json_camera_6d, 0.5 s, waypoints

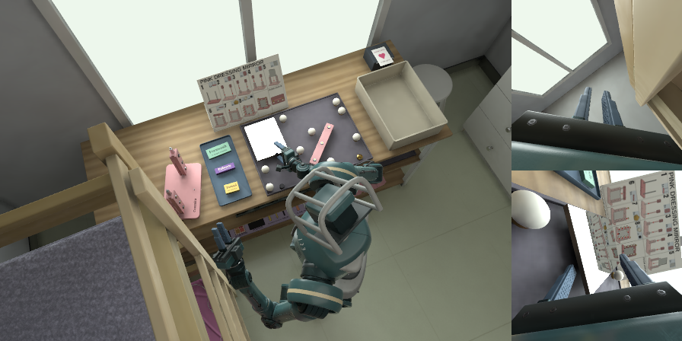R 110 -97 1944, -51 -48 72, -21 -74 -64, 80. L -122 189 1277, -34 -88 -34, -45 47 -76, 20. Base. Camera 1800, -6 -41 -91
{"right": {"position": [0.110, -0.097, 1.944], "rotation": [-0.837, 0.471, -0.278, -0.206, -0.742, -0.638], "gripper": 0.080}, "left": {"position": [-0.122, 0.189, 1.277], "rotation": [-0.826, 0.109, 0.554, -0.448, 0.470, -0.760], "gripper": 0.020}, "base": [0.000, 0.000, 0.000]}

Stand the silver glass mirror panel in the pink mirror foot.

{"right": {"position": [0.104, -0.115, 1.942], "rotation": [-0.839, 0.468, -0.277, -0.203, -0.743, -0.638], "gripper": 0.053}, "left": {"position": [-0.122, 0.189, 1.277], "rotation": [-0.826, 0.109, 0.554, -0.448, 0.470, -0.760], "gripper": 0.020}, "base": [0.000, 0.000, 0.000]}
